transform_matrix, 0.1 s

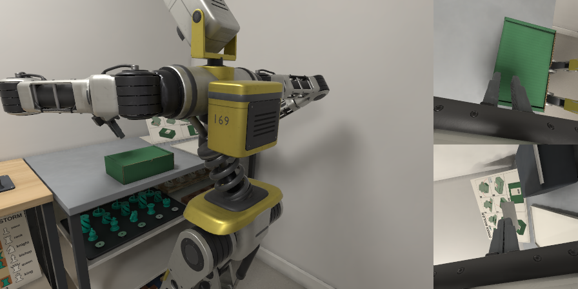R 404 -524 952, 97 -16 -17, -18 -2 -98, 0. L 503 55 961, -1 -50 -87, -100 1 0, 19. Base. Camera -428 494 1217, 65 -71 -29, -73 -68 3
right matrix: -0.154 -0.179 0.972 0.404 -0.987 -0.019 -0.160 -0.524 0.047 -0.984 -0.173 0.952; gripper: 0.000
left matrix: -0.010 -1.000 -0.006 0.503 -0.867 0.012 -0.499 0.055 0.499 0.000 -0.867 0.961; gripper: 0.019
base: 0.000 0.000 0.000

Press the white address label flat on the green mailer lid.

right matrix: -0.171 -0.184 0.968 0.404 -0.984 -0.023 -0.178 -0.465 0.055 -0.983 -0.178 0.956
